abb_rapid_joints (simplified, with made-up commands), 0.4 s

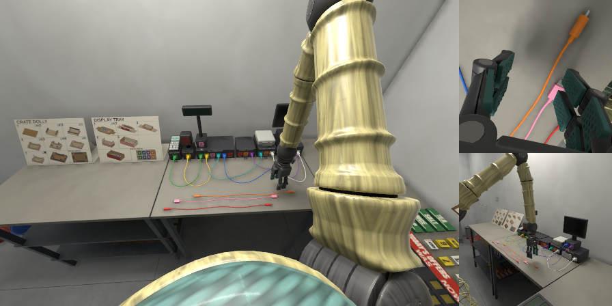R joints 137 23 -26 126 4 -5 65, 478 -520 72, -1 -4 -100, -97 22 0, 60. Torso joints 727. Base. Head -27 42. Camera 125 -39 763, 66 -34 -67, -46 -89 0
MoveAbsJ [136.6,23.0,-26.2,125.7,3.8,-5.4,64.9], v10, fine, tool0;
g_MoveTo 60.3;
Set_torso [727.5];
Set_base [0.0,0.0,0.0];
Set_head [-27.1,41.9];

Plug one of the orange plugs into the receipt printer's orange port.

MoveAbsJ [138.4,27.3,-31.9,126.8,6.3,-3.9,66.3], v200, fine, tool0;
Set_base [0.2,0.0,0.0];
